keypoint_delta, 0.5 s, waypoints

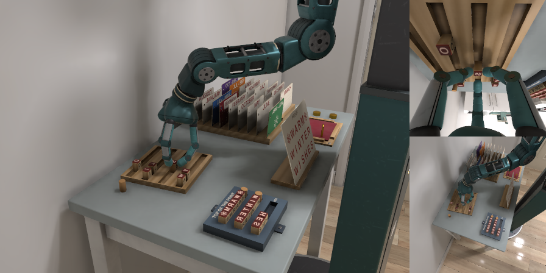R -85 432 785, -14 91 -38, 65 -20 -74, 22, tips 0 -19 152, 17 10 152, -17 10 152. Base. Camera 472, -1 43 90, 100 1 0

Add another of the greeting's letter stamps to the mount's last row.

R500501500506498493495501506t500503498i496497498m504497498 B500500500
